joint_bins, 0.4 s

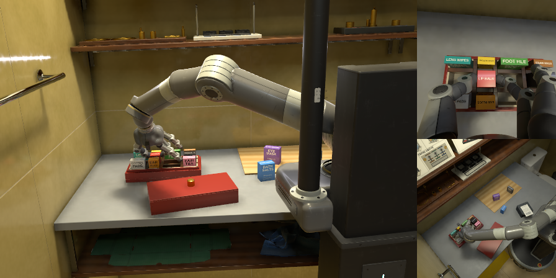R joints -84 61 -47 71 -5 52 139, 581 546 91, 58 -11 -81, -13 -99 4, 36, tips 0 -31 176, 30 100 173, 0 29 178, -30 101 174. Torso joints 720. Camera -865 492 606, 95 -11 -31, -13 -99 -4

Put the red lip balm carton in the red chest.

128 126 127 127 127 131 126 76 128 124 128 128 128 128 128 133 128 128 128 128 128
